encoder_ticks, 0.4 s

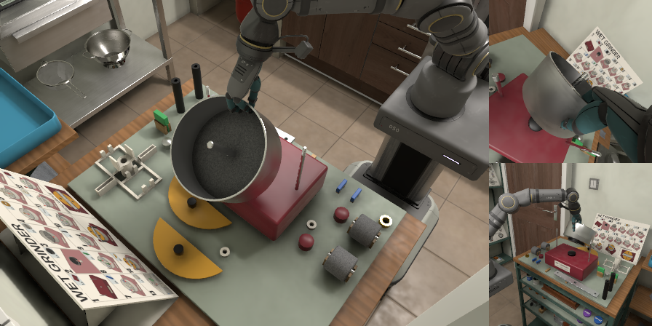R joints 10 39 -40 55 35 74 -36, 531 -248 273, -27 1 -96, 95 -12 -27, 0, tips 10 32 105, 18 41 105, 3 45 105. Torso joints 533. Base. Camera 950 93 828, -45 -38 -81, -65 76 0
2164,2493,1597,2678,2449,2893,1635,0,10,32,105,18,41,105,3,45,105,533,0,0,2048

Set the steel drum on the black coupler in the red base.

2166,2462,1591,2727,2459,2872,1602,0,22,74,75,16,15,89,5,31,97,534,0,0,2048
